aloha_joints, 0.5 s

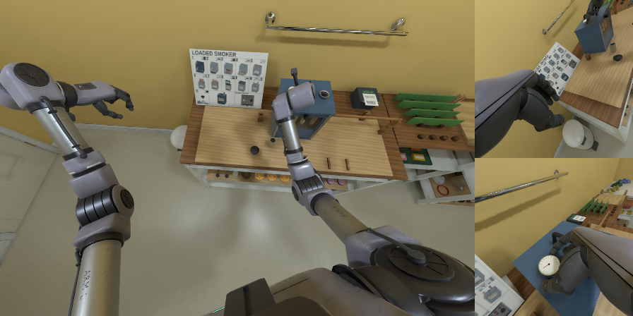R joints 27 10 90 -25 -81 101, 630 -434 288, 65 5 -76, -2 -100 -8, 36, tips 14 11 124, 24 81 126, 5 44 69, -12 41 61, -27 39 55. L joints 59 9 69 43 -102 -46, 682 240 378, 6 -8 -100, -53 84 -10, 28, tips 15 -25 125, 22 -69 126, 5 -68 125, -11 -41 66, -27 -38 59. Torso joints 611. Base. Camera 213 -19 838, 34 -12 -93, -33 -94 0
[1.033, 0.158, 1.201, 0.753, -1.773, -0.798, 0.29, 0.015, -0.025, 0.125, 0.022, -0.069, 0.126, 0.005, -0.068, 0.125, -0.011, -0.041, 0.066, -0.027, -0.038, 0.059, 0.474, 0.173, 1.577, -0.431, -1.418, 1.755, 0.38, 0.014, 0.011, 0.124, 0.024, 0.081, 0.126, 0.005, 0.044, 0.069, -0.012, 0.041, 0.061, -0.027, 0.039, 0.055, 0.611, 0.000, 0.000, 0.000]

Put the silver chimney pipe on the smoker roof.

[1.032, 0.158, 1.202, 0.754, -1.773, -0.797, 0.29, 0.015, -0.025, 0.125, 0.022, -0.068, 0.126, 0.005, -0.068, 0.125, -0.012, -0.041, 0.065, -0.027, -0.038, 0.059, 0.467, 0.181, 1.729, -0.418, -1.548, 1.692, 0.35, 0.015, 0.013, 0.124, 0.024, 0.080, 0.126, 0.005, 0.043, 0.074, -0.011, 0.040, 0.066, -0.027, 0.038, 0.059, 0.611, 0.000, 0.000, 0.000]
